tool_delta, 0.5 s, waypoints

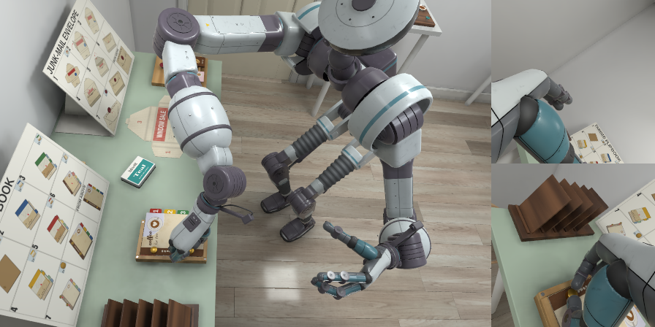R -16 941 358, -1 100 0, -75 0 -66, 3, tips 24 39 133, 27 71 136, 9 55 90. L 303 740 295, -95 -8 30, 29 13 95, 119, tips 21 13 152, 30 -130 154, 6 -130 154. Base. Camera 1773, 12 81 58, 99 -15 0

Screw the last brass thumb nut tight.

R501500501501501500505t491498500i509502499m500500498 L500500500 B500500501
